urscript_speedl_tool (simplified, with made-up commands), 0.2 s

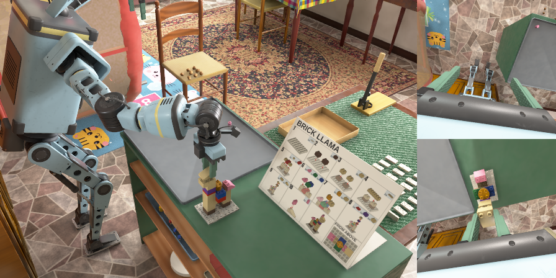R 2 836 900, 0 100 0, 53 0 -85, 30. L -315 619 1688, 0 100 0, 54 0 -84, 110. Base. Camera 1036, 0 62 78, 100 0 0

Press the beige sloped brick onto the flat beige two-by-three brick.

right: speedl(in_tool([-0.004, -0.002, 0.023, 0.00, 0.00, -0.05]), a=5)
right: rq_move(254)
left: speedl(in_tool([0.000, 0.000, 0.000, 0.00, 0.00, 0.00]), a=5)
left: rq_move(0)
set_base([0.000, 0.000, 0.00])
